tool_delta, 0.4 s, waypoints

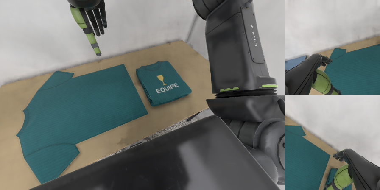R -148 164 307, 0 100 0, -34 0 94, 96, tips 15 -12 123, 21 106 124, 4 106 125, -13 107 122, -28 104 102. L -507 213 149, 28 95 16, 58 -3 -81, 96, tips 15 12 123, 21 -106 124, 4 -106 125, -13 -107 122, -28 -104 102. Base. Head -20 57. Camera 550, 0 84 54, 100 0 0

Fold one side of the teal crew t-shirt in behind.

R500500500 L560430622493490512500
